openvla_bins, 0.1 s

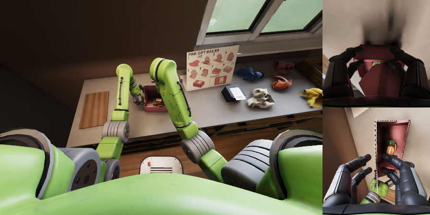R 7 -127 617, 0 -2 100, 0 100 2, 21, tips 18 -19 147, 18 19 146, -18 18 147, -18 -19 146. L -142 -65 779, 20 48 85, 0 -87 49, 60, tips 19 38 146, 18 -38 147, -18 -39 146, -18 37 146. Base. Head 0 60. Camera 736, 0 -50 -87

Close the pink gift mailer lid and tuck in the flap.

128 128 128 128 128 128 26 128 128 128 128 128 128 128 128 129 128 128 128 128 128 128 128 128 128 123 128 128 128 128 128 128 128 128 128 128 128 128 128 128 128 128 128
